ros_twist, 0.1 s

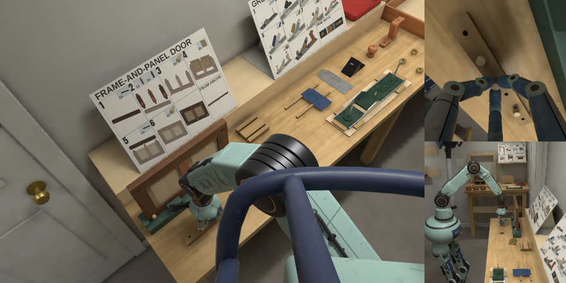R 433 240 895, 0 0 -100, 77 -64 0, 8, tips 0 -11 146, 11 6 146, -11 6 146. Base. Camera 26 263 1890, 56 -11 -82, -32 -94 -10

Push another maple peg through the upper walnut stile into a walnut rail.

twist: {linear: {x: 0.009, y: 0.060, z: 0.151}, angular: {x: 0.47, y: -0.63, z: 0.09}}
gripper: {position: 0.000}
thumb: {thumb_x: 0.000, thumb_y: 0.000, thumb_z: 0.000}
index: {index_x: 0.000, index_y: 0.000, index_z: 0.000}
middle: {middle_x: -0.019, middle_y: 0.013, middle_z: 0.012}
cmd_vel: {linear: {x: 0.000, y: 0.000}, angular: {z: 0.00}}
